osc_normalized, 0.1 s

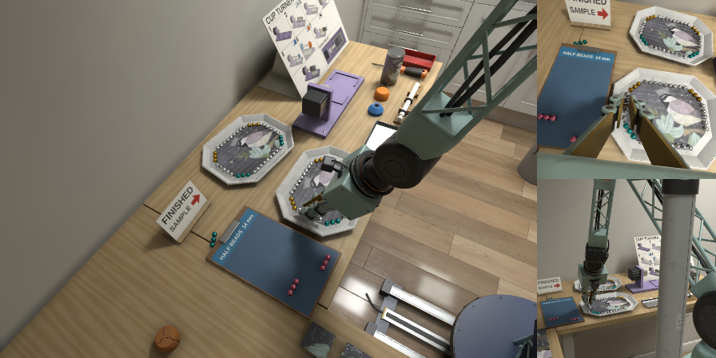R 809 146 51, 48 -1 -88, -2 -100 0, 13. Camera 651 550 756, 34 -50 -80, -87 -50 -6

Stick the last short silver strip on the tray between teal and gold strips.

[-0.002, 0.000, -0.027, 0.000, 0.000, 0.000, 0.92]
